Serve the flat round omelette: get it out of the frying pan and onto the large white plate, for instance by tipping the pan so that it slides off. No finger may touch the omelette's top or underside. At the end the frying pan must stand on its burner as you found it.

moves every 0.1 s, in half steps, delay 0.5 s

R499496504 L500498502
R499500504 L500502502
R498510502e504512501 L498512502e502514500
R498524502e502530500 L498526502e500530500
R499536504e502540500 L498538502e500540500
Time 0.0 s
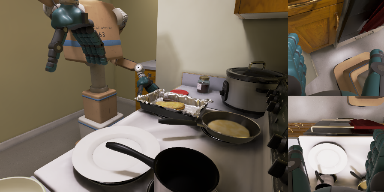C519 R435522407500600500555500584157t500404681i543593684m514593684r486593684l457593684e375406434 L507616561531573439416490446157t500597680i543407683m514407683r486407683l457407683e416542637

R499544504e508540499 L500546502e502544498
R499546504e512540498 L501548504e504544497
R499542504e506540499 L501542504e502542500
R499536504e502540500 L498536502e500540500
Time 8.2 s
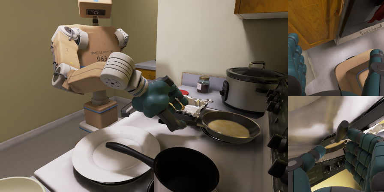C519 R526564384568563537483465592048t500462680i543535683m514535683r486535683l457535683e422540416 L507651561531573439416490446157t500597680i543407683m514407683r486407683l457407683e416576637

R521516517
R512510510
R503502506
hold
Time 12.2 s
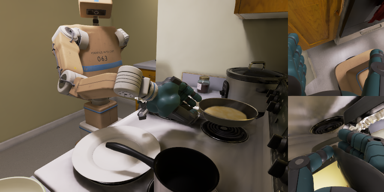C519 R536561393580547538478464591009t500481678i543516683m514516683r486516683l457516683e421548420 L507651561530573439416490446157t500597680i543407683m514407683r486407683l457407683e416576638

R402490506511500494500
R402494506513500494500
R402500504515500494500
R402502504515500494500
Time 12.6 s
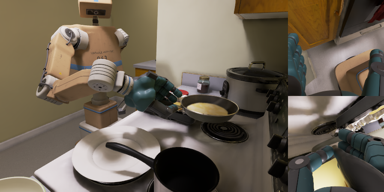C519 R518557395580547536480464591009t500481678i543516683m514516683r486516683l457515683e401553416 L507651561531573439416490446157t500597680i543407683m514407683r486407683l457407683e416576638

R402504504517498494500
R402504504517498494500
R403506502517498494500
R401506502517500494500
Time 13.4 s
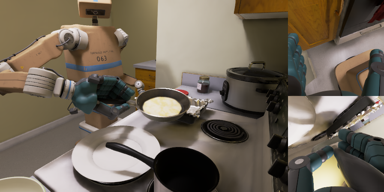C519 R475558397582538543480448583009t500481678i543515683m514516683r486515683l457515683e353538416 L507651561531573439416490446157t500597680i543407683m514407683r486407683l457407683e416576638

R450506473529498494500
R473506467531500494500t500518493i500490496m500490496r500491497l500492497
R489504465531500494500
R495504466531498494500
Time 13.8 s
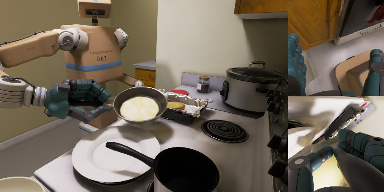C519 R453560397582532548480437575009t500481678i543515683m514515683r486515683l457515683e339525419 L507651561531573439416490446157t500597680i543407683m514407683r486407683l457407683e417576638

R498504468531498492500
R498504474531500492500
R499504480527500494500
R500502484523500495500
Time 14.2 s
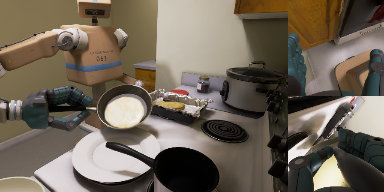C519 R441562390582519553479423560009t500481678i543515683m514515683r486515683l457515683e340532421 L507651561531573439416490446157t500597680i543407683m514407683r486407683l457407683e417576638

R500500488519500493500
R501498494513500494500
hold
hold
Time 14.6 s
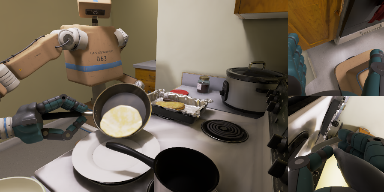C519 R441564382582505556477411540009t500481678i543515683m514515683r486515683l457515683e352544419 L507651561531573439416490446157t500597680i543407683m514407683r486407683l457407683e417576638

hold
R499496504
hold
hold
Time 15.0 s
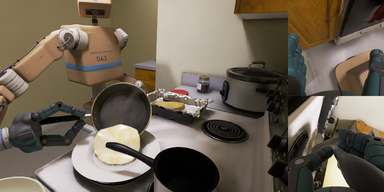C519 R441565379582496557476407527009t500481678i543515683m514515683r486515683l457515683e360548417 L507651561531573439416490446157t500597680i543407683m514407683r486407683l457407683e417576638

R501494506
hold
hold
hold
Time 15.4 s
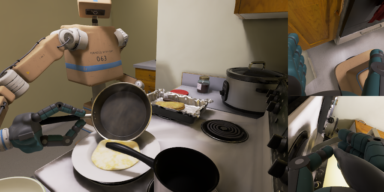C519 R441565379582495557476407527009t500481678i543515683m514515683r486515683l457515683e361548417 L507651561531573439416490446157t500597680i543407683m514407683r486407683l457407683e417576638

R501490520
R503488536503500495500t500517493i500489495r500492497
R500484546
R501484548503500495500
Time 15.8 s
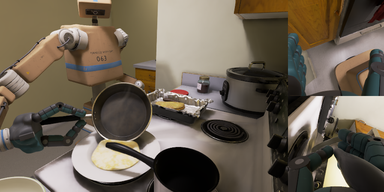C519 R441565379582495557476407527009t500481678i543515683m514515683r486515683l457515683e361548418 L507651561531573439416490446157t500597680i543407683m514407683r486407683l457407683e417576638

R503484548503500495500
R502484544503500495500
R500488530503500495500
hold
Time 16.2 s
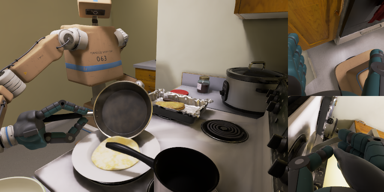C519 R441565383582495556476406526009t500480678i543515683m514515683r486515683l457515683e356548419 L507651561531573439416490446157t500597680i543407683m514407683r486407683l457407683e417576638

hold
hold
R517490504494500497500
R535488505486500498500
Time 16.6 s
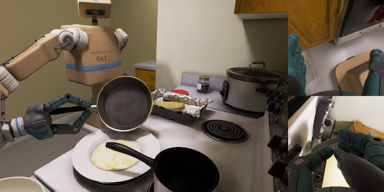C519 R442562393583493556476406524009t500480678i543515683m514515683r486515683l457515683e346546423 L507651561531573439416490446157t500597680i543407683m514407683r486407683l457407683e417576638

R547486505480500499500
R553486507478500499500
R561484505473500498500
R569482504471500498500
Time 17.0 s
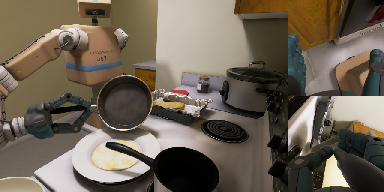C519 R442563393583493556476406524009t500480678i543515683m514515683r486515683l457515683e345546424 L507651561531573439416490446157t500597680i543407683m514407683r486407683l457407683e417576638

R577480505467500499500
R582482507465502499500
R582482507465502499500
R582482507466502501500
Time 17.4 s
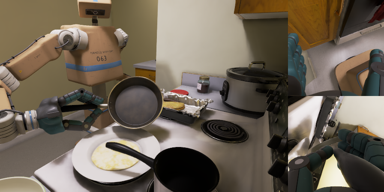C519 R453561394582504557477411539009t500480678i543515683m514515683r486515683l457515683e349545421 L507651561531573439416490446157t500597680i543407683m514407683r486407683l457407683e417576638

R582482507466502501500
R582482507465502499500t500517494m500489495
R582482507465500499500
R584482506465502499500
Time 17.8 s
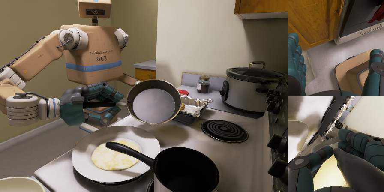C519 R471559394582519554478423560009t500480678i543515683m514515683r486515683l457515683e357546418 L507651561531573439416490446157t500597680i543407683m514407683r486407683l457407683e417576638

R590484506467502499500
R596490505471502498500
R601502502481502497500
R603510498490500497500
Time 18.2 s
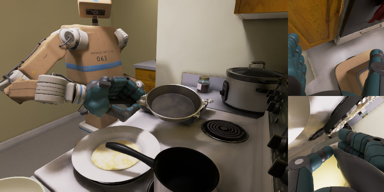C519 R489556395581534547479442579009t500480678i543515683m514515683r486515683l457515683e370548415 L507651561531573439416490446157t500597680i543407683m514407683r486407683l457407683e416576638

R600516494
R598518494497502496500
R591524497
R577526499500502498500
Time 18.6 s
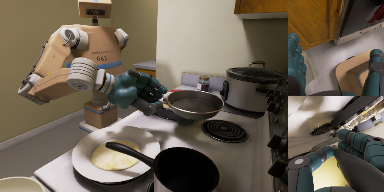C519 R510555395581545538480461590009t500480679i543515683m514515683r486515683l457515683e389551415 L507651561531573439416490446157t500597680i543407683m514407683r486407683l457407683e416576638

R552538499499502504500i500488494
R526546500497502506500
R508546501497502508500
R500536502499502510500
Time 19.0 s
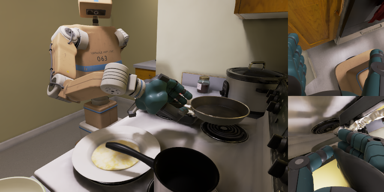C519 R532560393581546537479464591009t500480679i543515683m514515683r486515683l457515683e413551419 L507651561531573439416490446157t500597680i543407683m514407683r486407683l457407683e416576637

R498520502499502508500
R497514505499502506500i500492497
R497510505499500504500
hold
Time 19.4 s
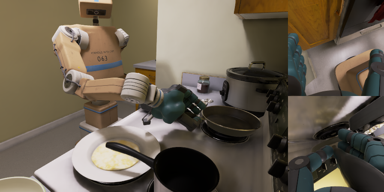C519 R542570393578551536482464591009t500480679i543515683m514515683r486515683l457515683e428547422 L507651561531573439416490446157t500597680i543407683m514407683r486407683l457407683e416576637

R498498502
R499498504500500502500
R499496504
hold
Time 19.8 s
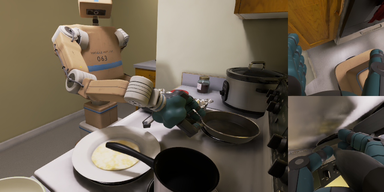C519 R542575393575556535485464592009t500480679i543515682m514515682r486515682l457515682e430547424 L507651561531573439416490446157t500597680i543407683m514407683r486407683l457407683e416576638

R498494502500500502500
hold
R498496502498500502500t500509497i500496498m500494497r500496498l500496498
Rt500500499i500501500m500501500r500499500l500501500
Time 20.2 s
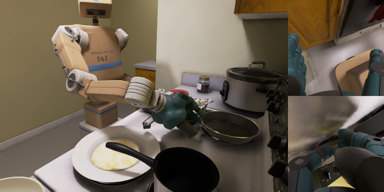C519 R543576393575557535485464592009t500480679i543515682m514515682r486515682l457515682e431547424 L507651561531573439416490446157t500597680i543407683m514407683r486407683l457407683e416576638

Rt500499500r500501500
Rt500499500i500501500m500501500r500501500l500501500
Rt500499500i500502500m500502500r500502500l500502500
Rt500498500i500503500m500503500r500503500l500503500
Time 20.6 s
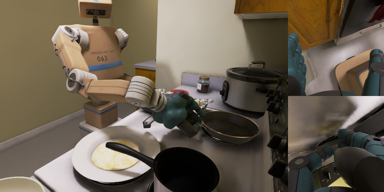C519 R543576393574557535485463592009t500480679i543515682m514515682r486515682l457515682e431546424 L507651561531573439416490446157t500597680i543407683m514407683r486407683l457407683e416576638

Rt500490500i500510500m500511500r500511500l500510500
Rt500481500i500516500m500518500r500516500l500516500
R496496503t500483501i500515501m500517501r500516501l500515501
Rt500490501i500510501m500510501l500510501
hold
Ri500502500m500502500r500502500l500502500
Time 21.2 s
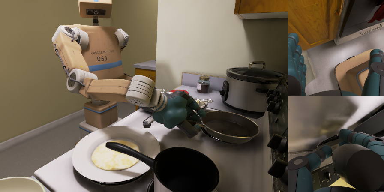C519 R543576393574558534485464592017t500476679i543519683m514519683r486519683l457519683e431546424 L507651561531573439416490446157t500597680i543407683m514407683r486407683l457407683e416576638

R494492501
R483484496
R470472488
R461466483
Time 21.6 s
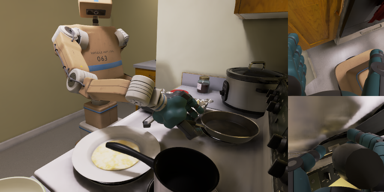C519 R542576393574558534485464592048t500461680i543535684m514535684r486535684l457535684e431546424 L507651561531573439416490446157t500597680i543407683m514407683r486407683l457407683e416576638

R453456480500500502500
R444450478499500504500
R438444474497498508500
R432440473495498511500
R434440475493500511500
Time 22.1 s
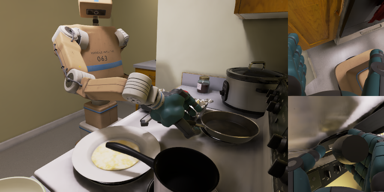C519 R539573391574558534486464592049t500461680i543536684m514536684r486536684l457536684e428546422 L507651561531573439416490446157t500597680i543407683m514407683r486407683l457407683e416576638

R438448478495500511500
R449454483497498510500
R458460486497498508500
R471472492
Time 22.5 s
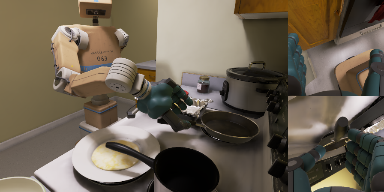C519 R527563385572561533487465593050t500461680i543536684m514536684r486536684l457536684e420544417 L507651561531573439416490446157t500597680i543407683m514407683r486407683l457407683e416576638

R486484498498500502500
hold
hold
hold
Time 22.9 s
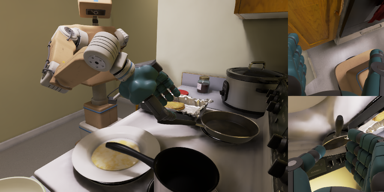C519 R514552380566568531490467594050t500461680i543536684m514536684r486536684l457536684e413537411 L507651561531573439416490446157t500597680i543407683m514407683r486407683l457407683e416576638

hold
hold
hold
hold
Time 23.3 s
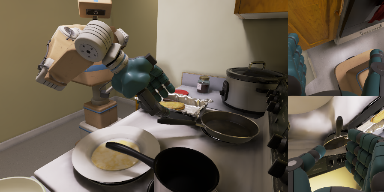C519 R510549378565570530490468594050t500461680i543536684m514536684r486536684l457536684e411535410 L507651561531573439416490446157t500597680i543407683m514407683r486407683l457407683e416576638

hold
hold
hold
hold
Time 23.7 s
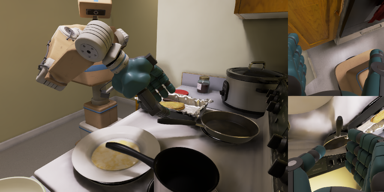C519 R510549378565570530490468594050t500461680i543536684m514536684r486536684l457536684e411535410 L507651561531573439416490446157t500597680i543407683m514407683r486407683l457407683e416576638

hold
hold
hold
hold
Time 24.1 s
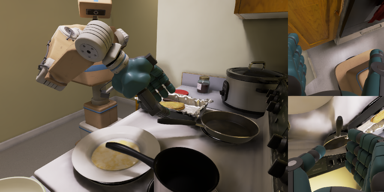C519 R510549378565570530490468594050t500461680i543536684m514536684r486536684l457536684e411535410 L507651561531573439416490446157t500597680i543407683m514407683r486407683l457407683e416576638

done
